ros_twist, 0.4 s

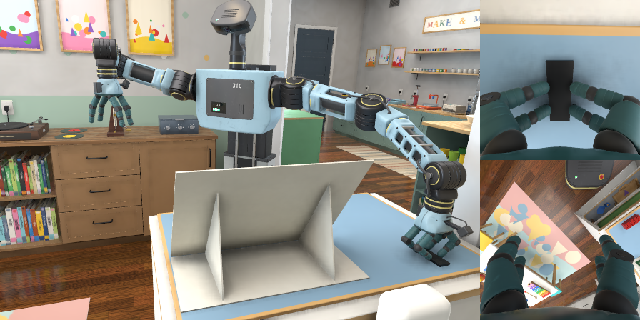R 426 -279 273, 0 0 -100, 0 100 0, 112, tips 19 -66 131, 19 66 131, -19 66 131, -19 -66 131. L 359 690 4, 0 0 -100, 68 -74 0, 24, tips 19 20 109, 19 -21 110, -19 -20 110, -19 20 110. Base. Camera 1247 550 460, -88 -39 -27, -41 91 3

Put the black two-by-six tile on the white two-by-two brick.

right_twist: {linear: {x: 0.000, y: 0.000, z: 0.000}, angular: {x: 0.00, y: 0.00, z: 0.00}}
right_gripper: {position: 0.112}
right_thumb: {thumb_x: 0.000, thumb_y: 0.000, thumb_z: 0.000}
right_index: {index_x: 0.000, index_y: 0.000, index_z: 0.000}
right_middle: {middle_x: 0.000, middle_y: 0.000, middle_z: 0.000}
right_ring: {ring_x: 0.000, ring_y: 0.000, ring_z: 0.000}
left_twist: {linear: {x: 0.002, y: 0.000, z: 0.022}, angular: {x: 0.00, y: 0.00, z: 0.00}}
left_gripper: {position: 0.005}
left_thumb: {thumb_x: 0.000, thumb_y: -0.007, thumb_z: -0.004}
left_index: {index_x: 0.000, index_y: 0.008, index_z: -0.007}
left_middle: {middle_x: 0.000, middle_y: 0.007, middle_z: -0.007}
left_ring: {ring_x: 0.000, ring_y: -0.006, ring_z: -0.007}
cmd_vel: {linear: {x: 0.000, y: 0.000}, angular: {z: 0.000}}
